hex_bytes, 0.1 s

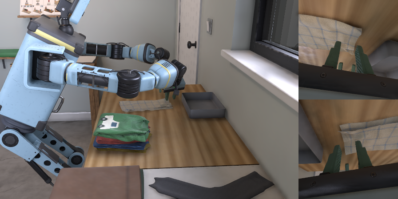R 110 539 1433, -10 87 48, -95 6 -30, 31. L 81 537 1540, 4 88 -48, 100 0 10, 31. Base. Camera 602, 0 36 93, 100 0 0

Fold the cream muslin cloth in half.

7ED7F38207FF7FF87CB867F082A8318037F97CAB73800800800
